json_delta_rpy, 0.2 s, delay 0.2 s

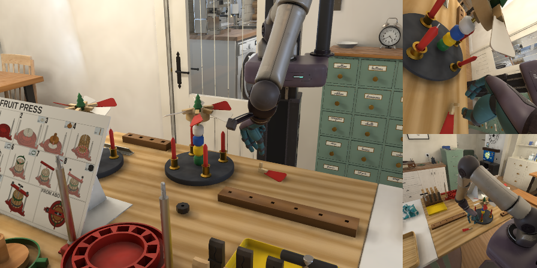R 410 0 79, -23 26 -94, -71 -70 -2, 26, tips 15 26 124, 23 68 126, 6 67 125, -10 40 66, -22 39 59. Base. Camera 1442 183 537, -88 -31 -36, -32 95 -3

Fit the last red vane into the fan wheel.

{}
